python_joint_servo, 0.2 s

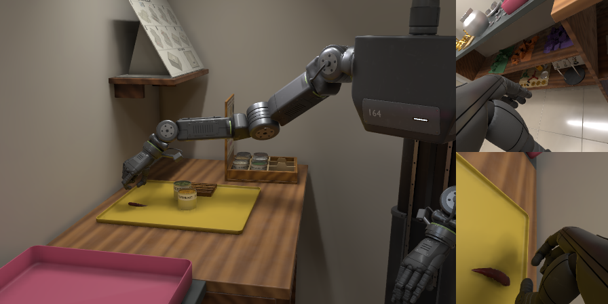R joints 4 51 18 60 62 -48 -54, 448 -670 60, 7 -34 -94, 99 13 2, 11, tips 14 23 91, 14 56 92, 5 36 62, -8 33 56, -18 33 50. L joints -7 54 -58 135 -16 -67 68, 268 149 3, 0 0 -100, -98 18 0, 81, tips 13 10 103, 18 -89 104, 3 -90 105, -11 -90 102, -24 -88 86. Torso joints 831. Base. Camera 1141 583 521, -63 -74 -24, -76 65 0
right.servo_j([0.073, 0.899, 0.316, 1.054, 1.079, -0.833, -0.944])
right.gripper.move(0.011)
right.move_thumb(0.014, 0.023, 0.091)
right.move_index(0.014, 0.056, 0.092)
right.move_middle(0.005, 0.036, 0.062)
right.move_ring(-0.008, 0.033, 0.056)
right.move_little(-0.018, 0.033, 0.050)
left.servo_j([-0.119, 0.935, -1.020, 2.358, -0.273, -1.166, 1.180])
left.gripper.move(0.081)
left.move_thumb(0.013, 0.010, 0.103)
left.move_index(0.018, -0.089, 0.104)
left.move_middle(0.003, -0.090, 0.105)
left.move_ring(-0.011, -0.090, 0.102)
left.move_little(-0.024, -0.088, 0.086)
torso.move(0.831)
base.move(0.000, 0.000, 0.000)

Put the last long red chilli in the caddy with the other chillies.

right.servo_j([0.138, 0.850, 0.279, 0.919, 1.114, -0.768, -1.076])
right.gripper.move(0.015)
right.move_thumb(0.014, 0.020, 0.091)
right.move_index(0.014, 0.059, 0.092)
right.move_middle(0.005, 0.037, 0.062)
right.move_ring(-0.008, 0.033, 0.055)
